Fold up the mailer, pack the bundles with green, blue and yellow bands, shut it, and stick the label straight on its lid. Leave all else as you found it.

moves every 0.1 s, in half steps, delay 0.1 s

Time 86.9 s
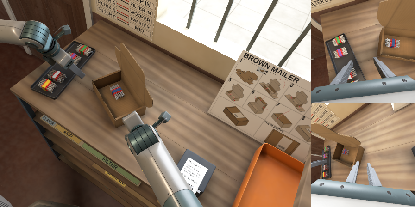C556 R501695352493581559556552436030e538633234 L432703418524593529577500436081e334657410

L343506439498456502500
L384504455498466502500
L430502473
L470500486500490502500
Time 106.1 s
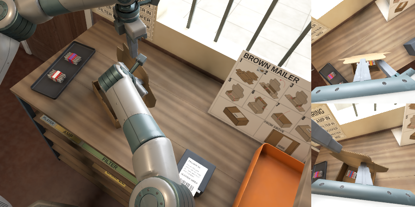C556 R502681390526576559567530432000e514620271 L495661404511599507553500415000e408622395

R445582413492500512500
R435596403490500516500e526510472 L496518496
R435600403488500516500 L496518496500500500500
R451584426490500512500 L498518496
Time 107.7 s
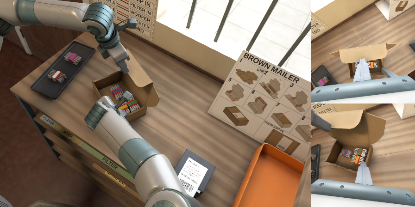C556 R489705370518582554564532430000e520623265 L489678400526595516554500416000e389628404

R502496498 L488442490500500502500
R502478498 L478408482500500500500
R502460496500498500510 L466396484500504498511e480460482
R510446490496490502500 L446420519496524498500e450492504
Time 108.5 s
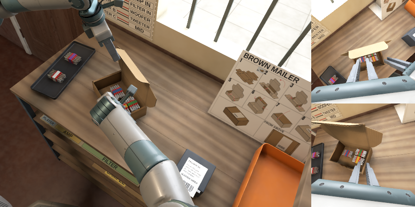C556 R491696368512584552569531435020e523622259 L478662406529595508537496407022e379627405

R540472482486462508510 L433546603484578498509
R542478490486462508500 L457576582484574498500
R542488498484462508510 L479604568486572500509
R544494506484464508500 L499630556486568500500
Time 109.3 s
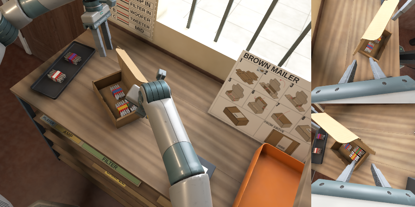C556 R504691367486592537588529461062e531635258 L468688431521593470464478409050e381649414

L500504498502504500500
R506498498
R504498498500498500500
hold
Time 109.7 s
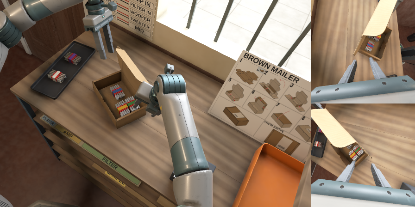C556 R508691368480593531591530470062e531639262 L468691432520593468459478411050e382651414

R500498498
R504498500 L502498500
R524498514498500504500 L518498510498500504500
R544498532496500508500 L538498520496500506500
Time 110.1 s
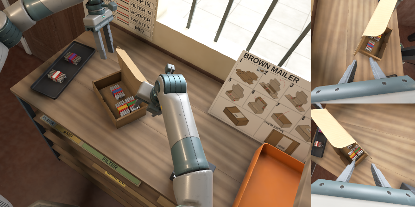C556 R509691368480593531591530470062e531639262 L468691432519593468459478411050e382651414

R538500552494500510500 L552500518494500508500
R519502562 L558500507494500508500
R500500548 L552500482
R492496526500504500490 L544496462500496504485
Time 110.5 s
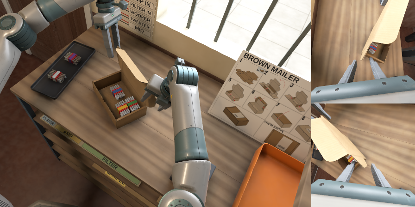C556 R514692376475593528589533470062e527643271 L476691435516592465460474412050e395650412

R490494504500522496500e492482500 L522494460504476502500e482494502
R490494492502542492482e500462476 L504494466506452500483e432494515
R484496486502560486500 L488494476510430496500e392494521
R476496482500568480490 L478496476514418494491e378494519
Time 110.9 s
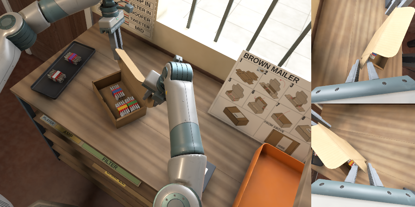C556 R513691378481593531586531459034e525640273 L480691430519593470473475407025e395649411

R470496486498566476490 L478496470518416494500e384488511
R468496488494560472490 L482496466520416494493e404482503
R466496496490556472490 L488494462524420498500
R466498502486552470490 L494496462524422500496
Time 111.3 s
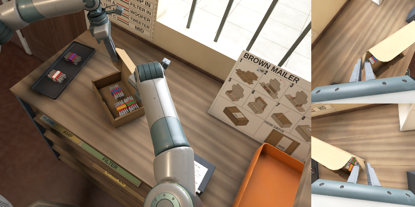C556 R508691377504595532570520432018e521628270 L477691426531595491515485402012e377647414

R472496510482544472492 L500496464524430504500
R474496514480534476492 L506496466520440506500
R482496510484522484493 L506496474514460504500
L504496484508478502495
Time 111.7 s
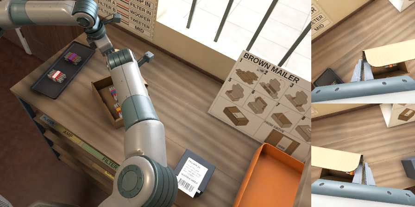C556 R504691378524595520555504416005e506620280 L476691421528595514549498413007e373642412

hold
hold
R500498498500500500495
L500496498
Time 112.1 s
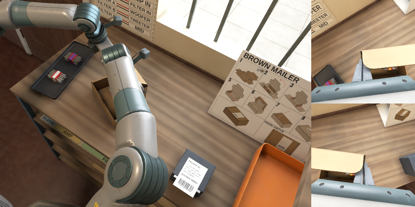C556 R503691379527595516552500414003e501620284 L477691420526595517555500416002e375640411

R500498498
R498498496502502496500 L498498498502498498500
R490504492510502484500 L492502492510498486500
R480510488520500468500 L484508486520498470500e426524509
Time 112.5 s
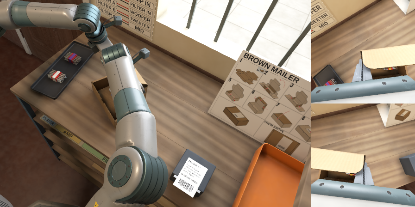C556 R503691379527595516552500414002e501620284 L477691420527595518555500416002e375640411

R474516482528500456500 L476514480528500458500
R470520480532500450500 L472518478532500452500
R472524480532500450500 L474522478532500452500
R476528482532500450500 L478526480532502452500
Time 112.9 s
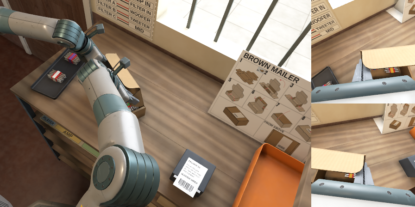C556 R499693377548583529552501414002e496612281 L473693418547583531556500417002e361645413

R480530482532500450500e428484535 L480530480532502452500
R482534484532500450500e450518550 L482532482534502452500
R484536486532500450500e473552566 L484534484534500452500
R486536488530502454500e487574572 L488532486532500454500
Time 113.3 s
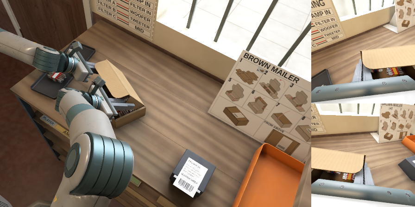C556 R496697375568560542552500415002e485607284 L470698416567559544555499417002e346657414

R490526492522502468500e495564558 L492522488522500468500
R494516494514502482500e500544536 L496512490
hold
hold
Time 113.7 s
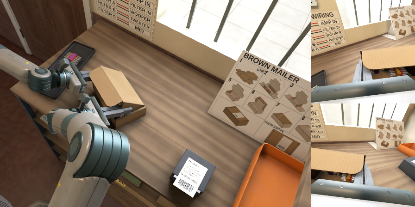C556 R494701374578541548552501415002e483616293 L469701415577540550555498417002e339668413

R498502498
hold
L502500498500502504518
L502500498500504504500
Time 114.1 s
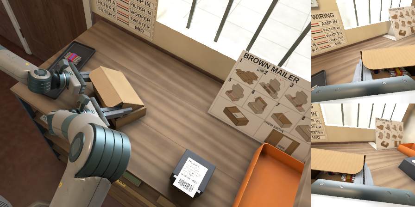C556 R494701374578540548552502415002e483617294 L469701415577540550555498417003e339668413

R498502498498500502500 L498498498500504504500
L470494482494506510500
L438492465488508520500
L414488451480510528500
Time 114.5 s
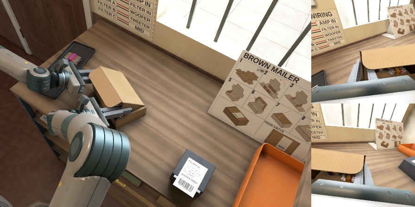C556 R494701374578539548552501415002e483617294 L467702413577543547553499415020e338668413

L404486453476510534500
L410480485482504528500
L422476521492500524503
L442466547498506524500
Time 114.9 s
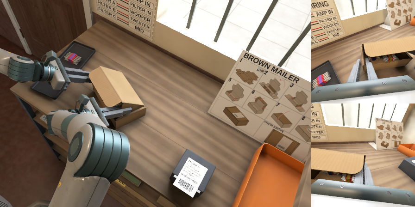C556 R494701374578540548552501415002e483617294 L453699409571559540550498413020e327667409

L463452554498520530507
L486436542498538536500e510462500
L504422524500554542506e540442512
L516412512502566544500e566424517
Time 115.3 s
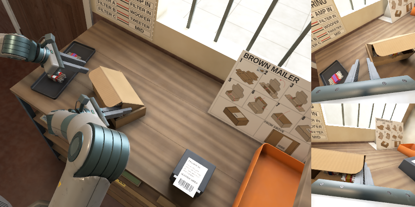C556 R494701374578540548552501415002e483617294 L447693417564570532540505408034e322667407

L520408502502572546507
L524410494502574546500
L530418484502574546509
L544436462502574546500
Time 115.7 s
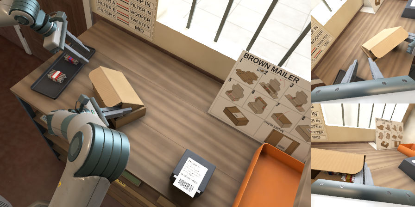C556 R494701374578540548552501415002e483617294 L450680418553584510502511401050e334655409

L555454437504574546510
L569474415504574546500e662414496
L575484403504572546509e674418486
L579492397502572546500e684428476
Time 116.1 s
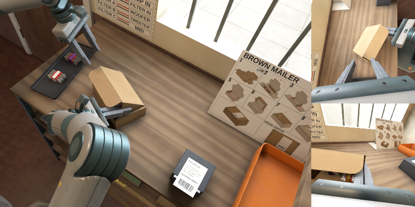C556 R494701374578540548552501415002e483617294 L459673409531595495461508408069e355641411

L581498393502572546503e690440466
L583510389502570546500e694456456
L583524389502566542496e690472450
L571542401502556536500e660490454
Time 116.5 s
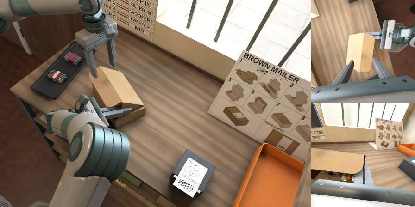C556 R494701374578540548552501415002e483617294 L471673393504599489429495430072e384630406

L553554421502542526494
L530562448502526516500
R500502498498500502518 L512562470
R500502494498502502500e514512502 L502546486
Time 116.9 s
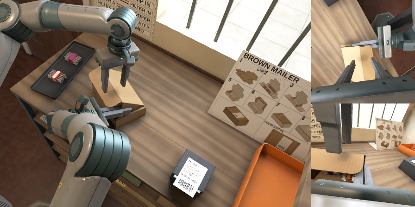C556 R494701374578540548552501415002e482617294 L479681382487599492416485447062e405629400

R494502488498504504500e522518502 L498528494
R470500472494504510500e530518498
R440496455488502516500e524504490
R419492441484500522500 L500498496
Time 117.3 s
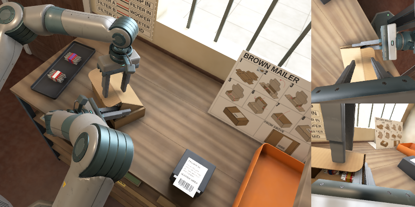C556 R492702372578542547551501414020e484618294 L479686381486599492416484448062e406632401

R417486431482500524500
R449482420482500526500
R491478416484498528496
R533482428488496536500
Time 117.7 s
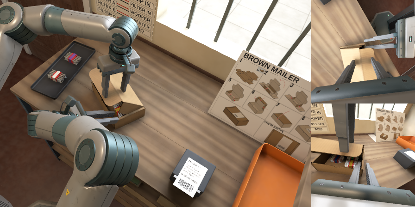C556 R481700362572555543552500414020e487615291 L479686381487599492416484448062e406632401

R566488449494490544493
R584498485503484558500
R594504517511480568497
R600510537517476574500
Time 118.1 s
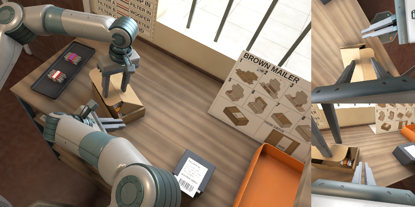C556 R490698355554572545555511417003e506614274 L479686381487599492416484448062e406632401

R602512549519474578495e661632360
R601518561521474578500e635648383
R597524571523474578500
R593536583523474578500
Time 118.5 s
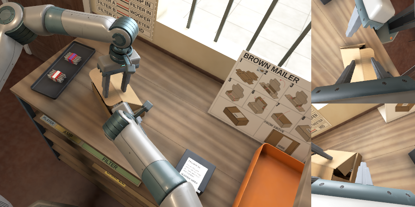C556 R505701363514582556555540427000e532632253 L480686381487599492416484448062e406632401

R587546593523474578500
R567550601523478572500
R541552606521482562500
R493548612516486544500
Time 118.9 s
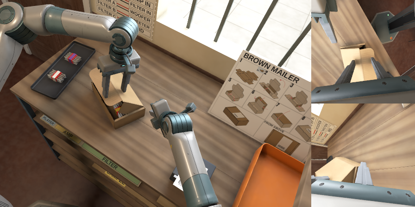C556 R518708377474573563542567439000e543660249 L480686381486599492416484448062e406632401

R449544616510492526500
R417538615
R401534607
R405526583e451508588
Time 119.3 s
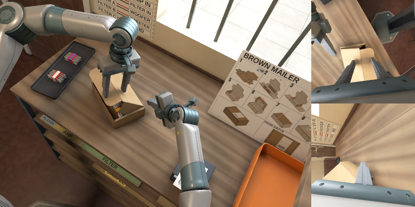C556 R512715395461565565533576444000e538677264 L480686381486599492416484448062e406632401

R421518555
R446508529
hold
hold
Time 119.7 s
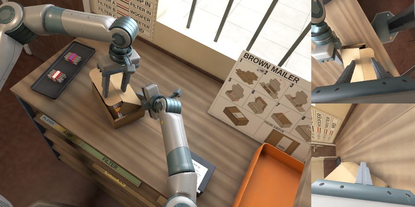C556 R501718404461565565533576444000e532677275 L479686381487599492416484448062e406632401

hold
hold
hold
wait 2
R494498496 L500512498504500494500
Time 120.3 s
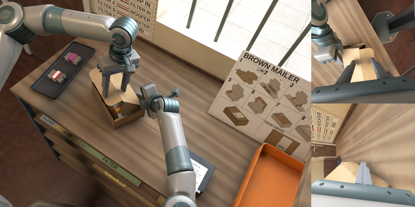C556 R500719405461565566533576445000e531677275 L479686381486599492416484448062e406632401

R490498496 L500526498508502488504
L500536500512502482500
L500540502514500478504
L504542504516500474500e460514518
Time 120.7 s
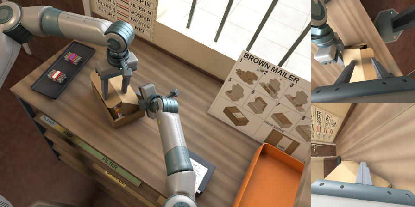C556 R499719404461565566533576445000e531677275 L480690381492600496415491448070e403633403

L508544506518500472496
L508542506520500468500
L508538502520500468490
L502536498516500474489
